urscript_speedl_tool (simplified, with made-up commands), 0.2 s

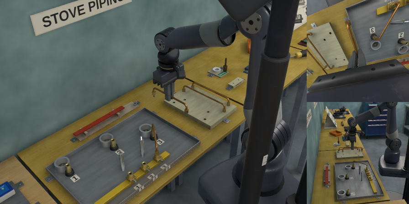R 25 692 990, 0 100 1, -72 1 -69, 5. Base. Camera 842, -3 59 81, 100 5 0

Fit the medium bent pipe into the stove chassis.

speedl(in_tool([0.010, 0.239, -0.001, 0.00, 0.00, 0.00]), a=5)
rq_move(254)
set_base([0.000, 0.000, 0.00])
